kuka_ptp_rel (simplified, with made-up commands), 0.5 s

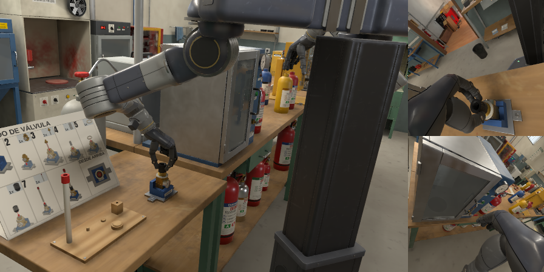R joints 62 78 -51 102 64 -98 25, 500 -319 454, 0 0 -100, 100 0 0, 96, tips 15 -12 123, 21 106 124, 4 106 125, -13 107 122, -28 104 102. L joints 52 63 -99 67 106 -76 -101, 442 213 114, 0 0 -100, 36 93 0, 19, tips 16 -29 124, 24 -64 125, 6 -64 125, -9 -41 57, -21 -41 52. Torso joints 802. Base. Camera -598 495 596, 88 -36 -32, -36 -93 8

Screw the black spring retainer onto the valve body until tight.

R: PTP_REL {A1 0.01, A2 0.10, A3 0.10, A4 0.09, A5 0.10, A6 -0.12, A7 0.09}
L: PTP_REL {A1 -15.09, A2 3.48, A3 -0.92, A4 -11.37, A5 -1.53, A6 -15.72, A7 -28.54}
L: GRIP(4.5)
L: SET_thumb({thumb_x -1.4, thumb_y -0.3, thumb_z 0.3})
